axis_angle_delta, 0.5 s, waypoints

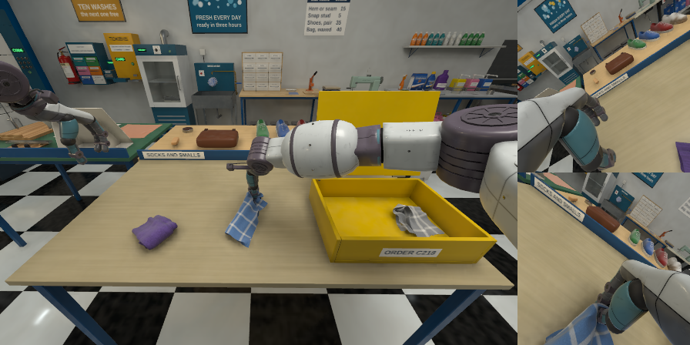R 880 18 39, -1 -1 -100, 100 9 -1, 0, tips 22 41 152, 33 57 153, 10 57 153. L 801 521 254, 0 0 -100, -100 0 0, 60, tips 21 -18 153, 34 -98 154, 9 -99 154. Base. Head 0 32. Camera 247 0 520, 85 0 -52, 0 -100 0

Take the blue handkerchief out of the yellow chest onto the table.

right position: 1.0 0.0 -0.5; rotation: 0.23 -0.97 0.11 0.8; gripper: 3.8; thumb: 0.0 -1.4 0.1; index: 0.1 2.9 0.2; middle: 0.0 3.0 0.1
left position: -0.1 0.0 0.0; gripper: 6.1; thumb: 0.0 0.0 0.0; index: 0.0 0.0 0.0; middle: 0.0 0.0 0.0
base: 0.0 0.0 0.0
head: -0.1 0.0
